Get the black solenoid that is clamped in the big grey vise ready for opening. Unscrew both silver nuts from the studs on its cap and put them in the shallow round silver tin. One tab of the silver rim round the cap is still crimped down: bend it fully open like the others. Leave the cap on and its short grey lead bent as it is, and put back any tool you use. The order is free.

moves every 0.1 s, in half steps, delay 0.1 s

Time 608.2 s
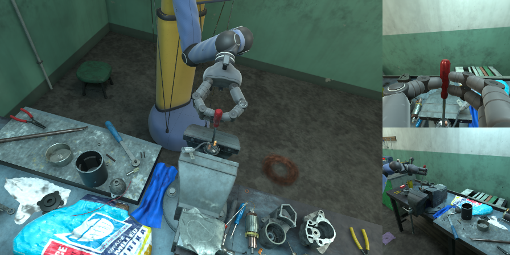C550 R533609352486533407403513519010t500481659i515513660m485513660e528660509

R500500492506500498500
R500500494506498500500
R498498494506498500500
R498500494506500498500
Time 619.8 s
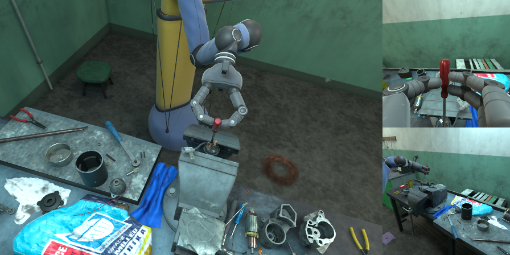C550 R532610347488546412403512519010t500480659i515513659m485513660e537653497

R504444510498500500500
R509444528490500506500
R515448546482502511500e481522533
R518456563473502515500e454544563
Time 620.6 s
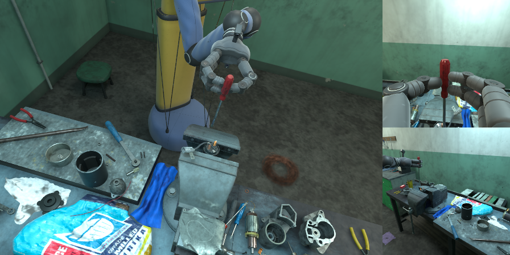C550 R536590364482518403402502519010t500481659i515513659m485513660e531659509

R477490523495478524500e388528512
R469494515505472524500e384520496
R468496511507472524500e372514486
R464498507507472524500e347508479
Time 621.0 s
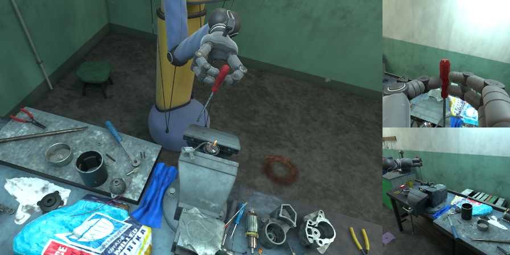C550 R531589369495514401401486503010t500481659i515513659m485513660e509665514

R460498503507472522500e344504487
R460500501507476518500e366500502
R466502501507480516500e364492502
R470502503506482514500e340480495
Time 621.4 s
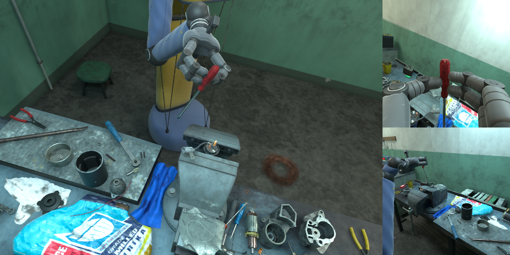C550 R523590368510520402405471485010t500481659i515513659m485513660e482667512

R470502503504484512500
R472506501504484512500
R476508501504484512500e337446477
R478510501506484512500e345438469
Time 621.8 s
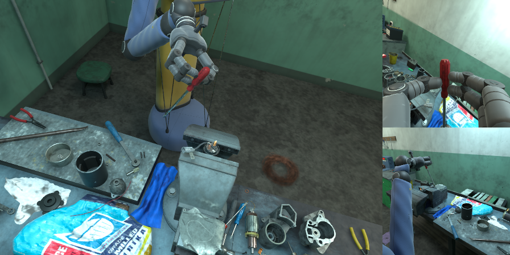C550 R516591368518524405411463474010t500481659i515513659m485513660e453662511

R478510501506484512500e367434466
R476514499508482514500
R472518497507478516500
R468520497509476518500
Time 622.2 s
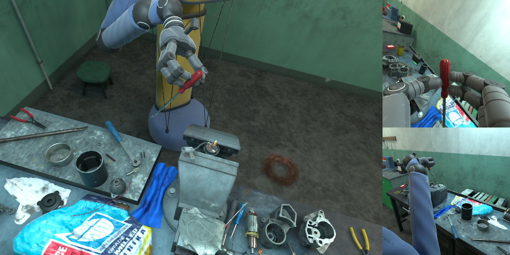C550 R511594368526529408419455463010t500481659i515513659m485513660e426650505

R470522497511474522500
R470522495511472524500
R472522495513470524500
R472526497513470524500
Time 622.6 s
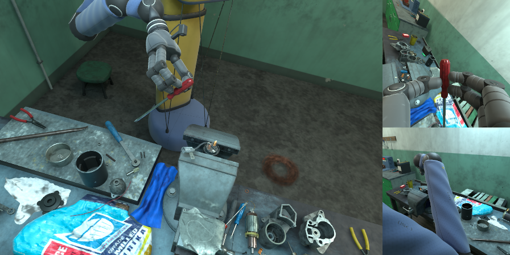C550 R505600367537540416436446445010t500481659i515513659m485513661e403632497

R468532495511472524500
R466538493511472524500
R466538493511472524500
R466538493511472524500
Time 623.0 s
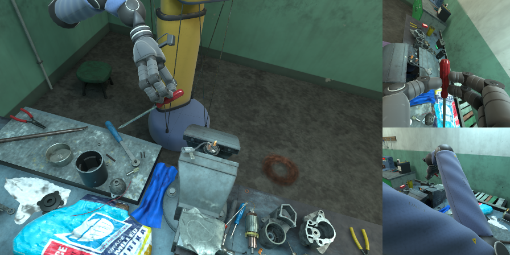C550 R499609365546554429460441430010t500481659i515513659m485513661e390616492

R466538493509472524500
R468538493509474524500
R468538495509474524500
R468538495509472526500
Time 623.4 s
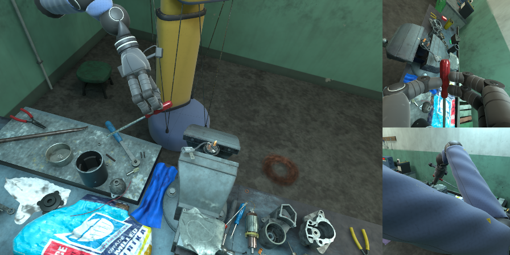C550 R491619364548566443486441420010t500481659i515513659m485513661e383604487

R470538495511472526500
R474538493511474524500
R478538493509474524500
R482542495509472524500t500518489m500485491e492424452
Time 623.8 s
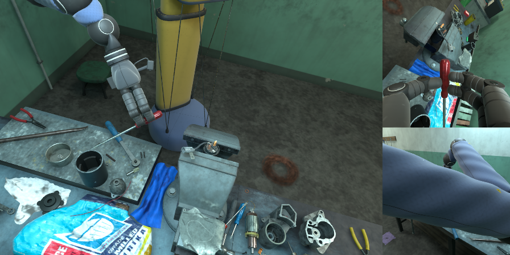C550 R485629362545579458513447416010t500481659i515513659m485513661e379590478

R482544495509472524500e496414446
R484546493509476522500e504424446
R488550496507478520500e516458452
R492554496507480518500e529500461
